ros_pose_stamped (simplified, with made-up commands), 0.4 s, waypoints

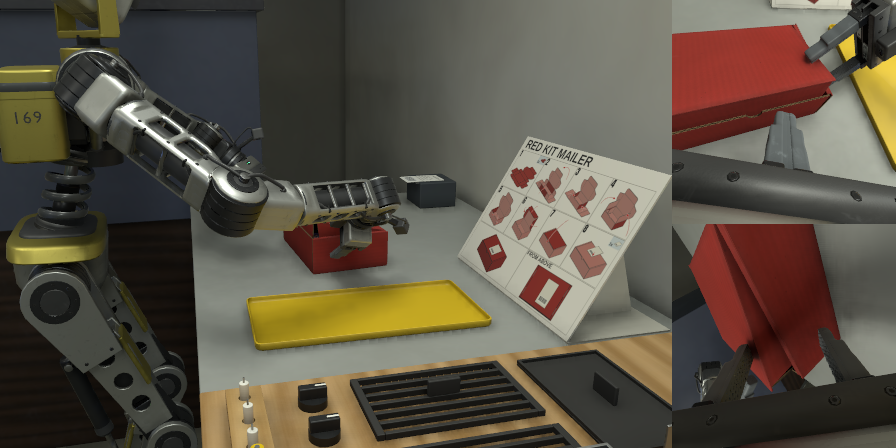R 479 -132 81, -14 81 -57, -16 -59 -79, 72. L 389 -24 129, 68 -35 -64, -46 -89 0, 0. Base. Camera 106 -1294 465, 29 91 -28, 95 -31 -1
right_pose: {position: {x: 0.4794, y: -0.1320, z: 0.0812}, orientation: {x: -0.885, y: 0.041, z: 0.099, w: 0.454}}
right_gripper: {position: 0.0717}
left_pose: {position: {x: 0.3889, y: -0.0243, z: 0.1292}, orientation: {x: 0.880, y: -0.214, z: 0.411, w: 0.100}}
left_gripper: {position: 0.0000}
base: {forward: 0.0000, left: 0.0000, turn_left: 0.000}

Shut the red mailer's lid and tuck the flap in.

right_pose: {position: {x: 0.4826, y: -0.1314, z: 0.0615}, orientation: {x: -0.911, y: -0.006, z: 0.003, w: 0.413}}
right_gripper: {position: 0.0677}
left_pose: {position: {x: 0.3949, y: -0.0125, z: 0.1298}, orientation: {x: 0.880, y: -0.221, z: 0.412, w: 0.084}}
